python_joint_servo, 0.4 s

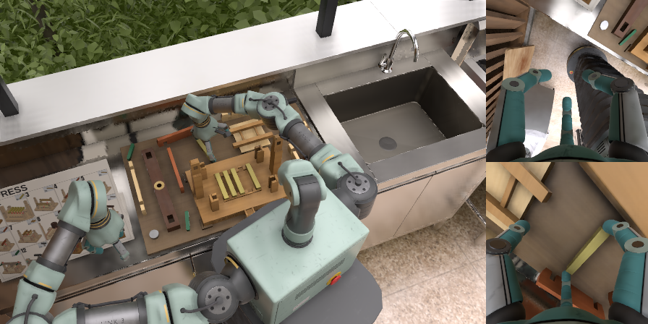R joints 86 10 -111 51 -117 96 107, 627 -151 39, -1 -21 -98, 6 98 -21, 122, tips 0 -70 148, 60 32 146, -60 32 146. L joints 122 72 -94 129 -113 131 -37, 324 338 307, 0 0 -100, 65 -76 0, 56, tips 0 35 147, 31 -18 147, -31 -18 147. Torso joints 404. Base. Camera -245 350 1352, 46 -34 -82, -59 -81 0
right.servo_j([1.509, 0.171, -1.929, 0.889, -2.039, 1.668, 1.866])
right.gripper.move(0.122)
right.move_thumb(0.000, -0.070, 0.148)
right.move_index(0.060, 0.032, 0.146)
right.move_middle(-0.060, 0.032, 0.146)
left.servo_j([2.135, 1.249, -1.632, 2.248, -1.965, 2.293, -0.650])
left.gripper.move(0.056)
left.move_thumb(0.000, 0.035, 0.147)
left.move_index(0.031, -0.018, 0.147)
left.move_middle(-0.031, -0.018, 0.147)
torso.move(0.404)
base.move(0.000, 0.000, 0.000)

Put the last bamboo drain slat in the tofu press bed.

right.servo_j([1.574, 0.200, -1.934, 0.971, -2.032, 1.708, 1.850])
right.gripper.move(0.107)
right.move_index(0.053, 0.030, 0.147)
right.move_middle(-0.053, 0.030, 0.147)
left.servo_j([2.136, 1.250, -1.632, 2.249, -1.965, 2.293, -0.650])
left.move_thumb(0.000, 0.036, 0.147)
